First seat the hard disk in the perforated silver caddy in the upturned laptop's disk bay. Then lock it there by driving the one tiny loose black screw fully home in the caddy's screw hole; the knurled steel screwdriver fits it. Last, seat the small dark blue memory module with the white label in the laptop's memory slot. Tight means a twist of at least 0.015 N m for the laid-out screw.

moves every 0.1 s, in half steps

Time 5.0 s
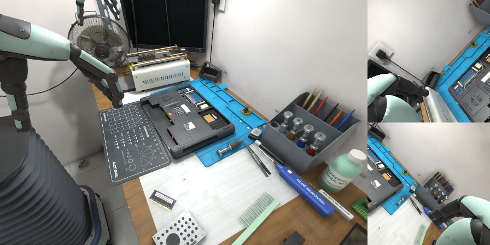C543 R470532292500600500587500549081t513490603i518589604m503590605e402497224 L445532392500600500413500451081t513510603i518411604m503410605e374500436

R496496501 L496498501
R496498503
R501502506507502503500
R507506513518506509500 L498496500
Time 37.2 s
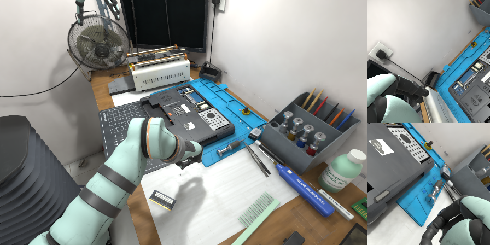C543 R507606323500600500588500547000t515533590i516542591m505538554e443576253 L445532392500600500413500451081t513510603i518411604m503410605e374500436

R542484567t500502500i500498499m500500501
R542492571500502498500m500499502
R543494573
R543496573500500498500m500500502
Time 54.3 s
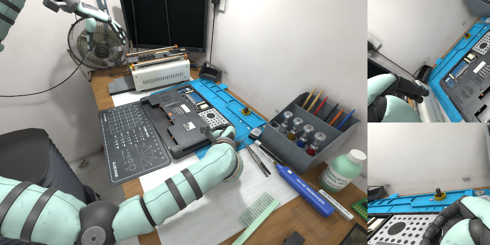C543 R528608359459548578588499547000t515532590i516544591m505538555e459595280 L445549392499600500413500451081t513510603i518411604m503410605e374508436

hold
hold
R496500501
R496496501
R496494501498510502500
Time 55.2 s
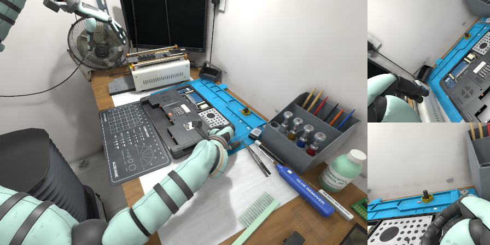C543 R528607359477550583596500527000t515533590i516543590m506538554e457596272 L445549392499600500413500451081t513510603i518411604m503410605e373508436

R494498501498530498500t500502499i500498499
R494498501498524498500t500503499
R496498501498518498500t500503498m500501500
R496500501m500501499
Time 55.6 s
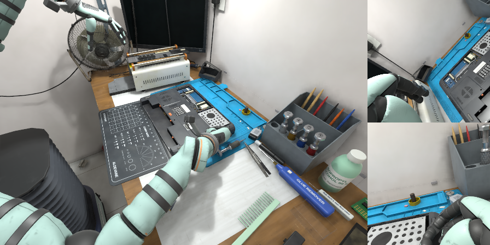C543 R528608359491552585599499510000t515534590i516543590m506537555e456596267 L445549392499600500413500451081t513510603i518411604m503410605e374508436

R496502501
hold
R498500500t500501500i500499500m500500501
hold
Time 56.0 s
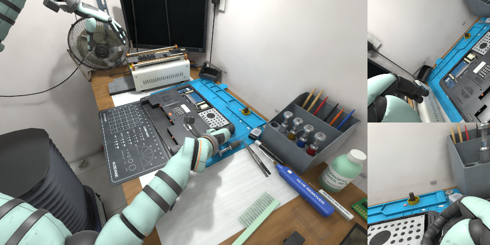C543 R528608358491552585599499510000t515533590i516543591m506538555e456596267 L445549392499600500413500451081t513510603i518411604m503410605e374508436

R496500503m500499502
Rt500502499i500498499
Rt500503499
R496498503
R496494503m500501500
R496490503
R497482505491496498500t500502499 L496496501
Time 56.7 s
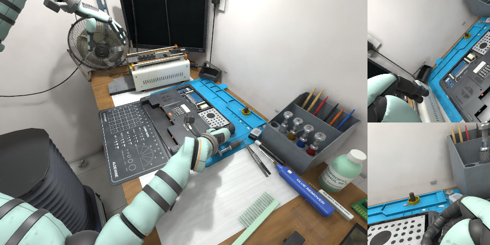C543 R528608359491552585599500510000t514534590i516543591m506537556e456596267 L445550392499600500413499451081t513510603i518411604m503410605e374508436

R495478505483494497500t500501499
R493482507473490495500t500499500i500501500m500500502
R494486509462484493500t500496500i499506500
R494488511456482492500t500493500i499509500m500498504
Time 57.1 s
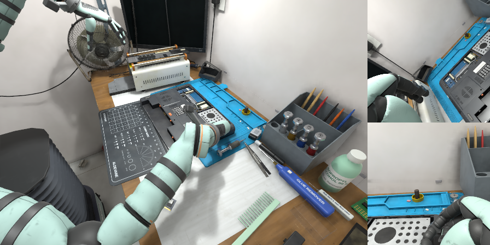C543 R527605360487568572598499519000t514533590i516545591m506537557e460589270 L445549392499600500413500451081t513510603i518411604m503410605e373508436

R492488512454482493500m500499504
R492488512456482492500m499500504
R492490514455482490500
R492492514454482493500
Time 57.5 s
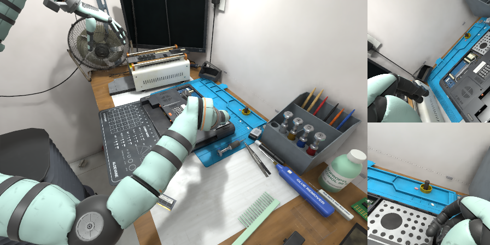C543 R526605362484589542595502532005t514527590i515552591m505537561e465580278 L445549392499600500413500451081t513510603i518411604m503410605e373508436

R490492514454482493500m500500501
R490490514455482490500
R490492514458484492500
R492498512464486495500
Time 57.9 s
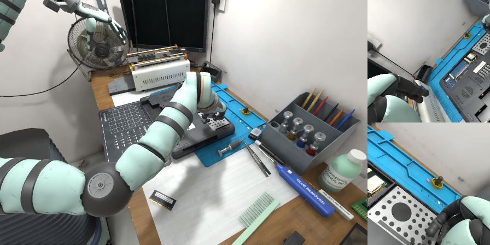C543 R525605364486599508590510543006t514526590i515552591m505536562e467573290 L445549392499600500413500451081t513510603i518411604m503410605e373508436

R493502507473490495500
R494504503485494497500
R496504501493498497500
hold
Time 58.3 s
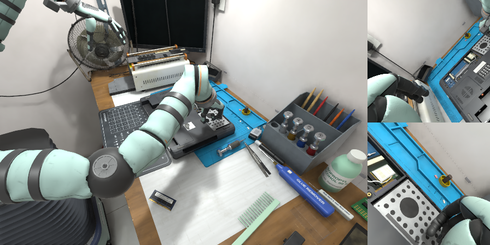C543 R524606364488599493588514546006t514526590i515552591m505536562e467571295 L445549392499600500413500451081t513510603i518411604m503410605e373508436

R496498501500500500500
hold
R498496498
hold
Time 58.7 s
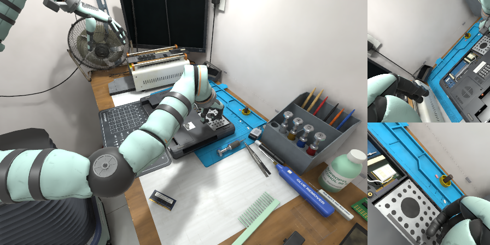C543 R524606364488599493588514546006t514526590i515552591m505536562e467571295 L445549392499600500413500451081t513510603i518411604m503410605e373508436

hold
R498500500502498498500
R498502502503496495500
R496504503505494493500
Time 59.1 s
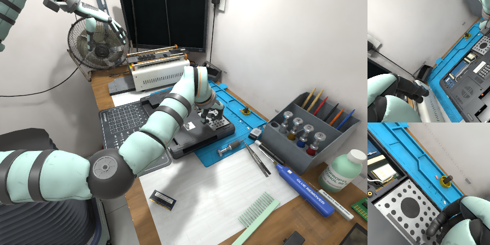C543 R525607365490599494587512547006t514526590i515552591m505536562e467572295 L445549392499600500413500451081t513510603i518411604m503410605e373508436

R496506503505494495500
R498504502
R498502500
R496502501500500498500
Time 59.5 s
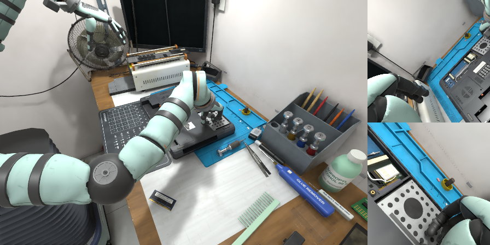C543 R525609365492600496586509550006t514526590i515552591m505536562e467573294 L445549392499600500413500451081t513510603i518411604m503410605e373508436

R496502501
R498502498
R498500498
hold
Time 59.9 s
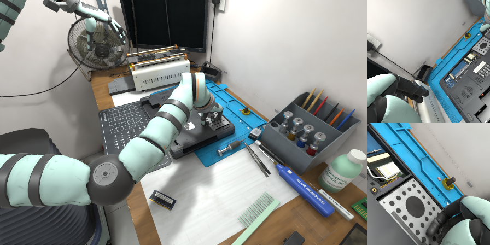C543 R525610365493600496586508550005t514527590i515552591m505536562e467574293 L445549392499600500413500451081t513510603i518411604m503410605e373508436

hold
R498496500497504507500t501500501i500500501
R498494502492508514500
R498496500494506509500t500500501
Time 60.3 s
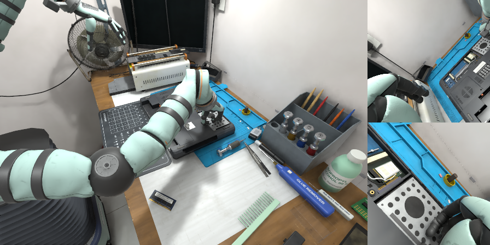C543 R525609365487599493587515547005t515526591i515552592m505536562e467573297 L445549392499600500413500451081t513510603i518411604m503410605e373508436

R498498500
R498500498
R498502498i499501501
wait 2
R497498496503502493500
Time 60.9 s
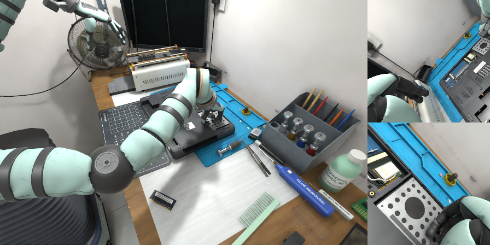C543 R525609366487599493587515546005t515526591i515551591m505536562e467572298 L445549392499600500413500451081t513510603i518411604m503410605e373508436

R495496497506502489500i499502501
R495496497
hold
R498498498
R498500498
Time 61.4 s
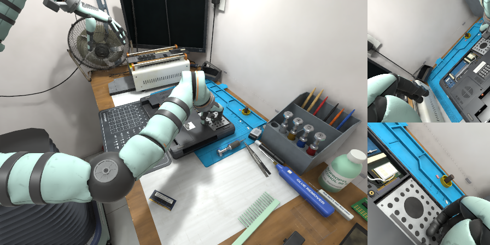C543 R525609365491600496588510546006t515527591i515553592m505536562e467573294 L445549392500600500413500451081t513510603i518411604m503410605e373508436

Ri500499500
hold
Rt500500499
Ri500499499
hold
R498498500502502498500
R498496500503504495500
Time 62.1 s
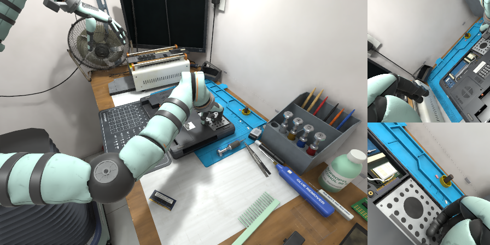C543 R525610365493600497589508545005t514527590i515552591m505536562e467574294 L445549392499600500413500451081t513510603i518411604m503410605e373508436

R498496500503504493500t500500501
R500494500501504494500i500500501
R500494500502504498500
R500496502
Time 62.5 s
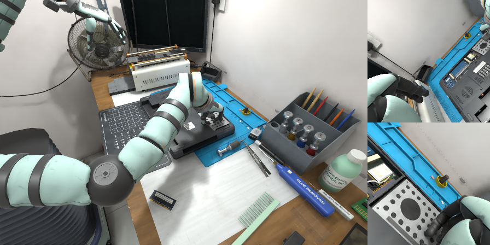C543 R526609366495600498590505542005t515527591i515552592m505536562e467574293 L445549392499600500413500451081t513510603i518411604m503410605e373508436

R500498502
hold
R500496500
hold
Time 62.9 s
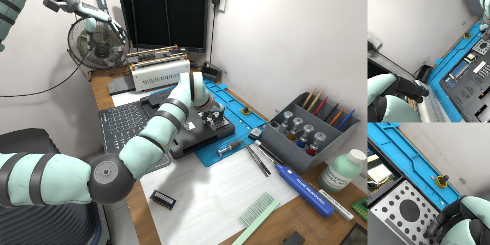C543 R526609366495600498590505542005t515527591i515552592m505536562e467574294 L445549392499600500413500451081t513510603i518411604m503410605e373508436

R496494501500502498500
R493492497500508498500
R493490495502520498500
R493492495501530496500
